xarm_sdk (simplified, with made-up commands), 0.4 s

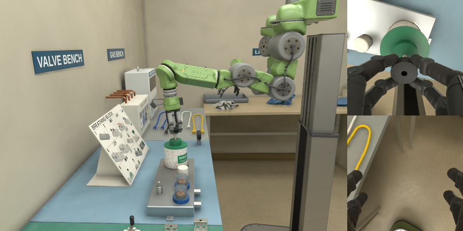R 326 -622 1055, 24 -41 -88, -86 -50 0, 119, tips 19 -68 146, 18 67 147, -18 67 147, -18 -67 146. L 531 305 1061, -9 -5 -99, 35 -94 2, 15, tips 19 14 145, 18 -17 145, -18 -16 145, -18 13 146. Base. Camera 286 1389 1407, 22 -94 -25, -98 -22 -3
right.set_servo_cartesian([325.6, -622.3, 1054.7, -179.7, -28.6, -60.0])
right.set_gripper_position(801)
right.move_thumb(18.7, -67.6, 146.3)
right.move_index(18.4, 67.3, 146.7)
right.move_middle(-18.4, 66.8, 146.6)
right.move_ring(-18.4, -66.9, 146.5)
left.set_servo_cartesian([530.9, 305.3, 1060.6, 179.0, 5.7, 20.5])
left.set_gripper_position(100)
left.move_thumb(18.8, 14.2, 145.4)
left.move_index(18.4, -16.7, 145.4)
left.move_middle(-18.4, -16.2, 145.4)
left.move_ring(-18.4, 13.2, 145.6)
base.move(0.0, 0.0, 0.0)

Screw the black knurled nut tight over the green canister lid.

right.set_servo_cartesian([325.7, -622.4, 1054.7, -179.7, -28.7, -60.0])
right.move_thumb(18.7, -67.8, 146.3)
right.move_index(18.4, 67.7, 146.8)
right.move_ring(-18.4, -67.7, 146.4)
left.set_servo_cartesian([532.1, 306.8, 1058.6, 179.9, 6.0, 28.4])
left.set_gripper_position(2)
left.move_thumb(18.2, 3.0, 140.6)
left.move_index(20.4, 0.3, 138.3)
left.move_middle(-16.4, 0.0, 139.2)
left.move_ring(-16.4, -2.8, 138.6)
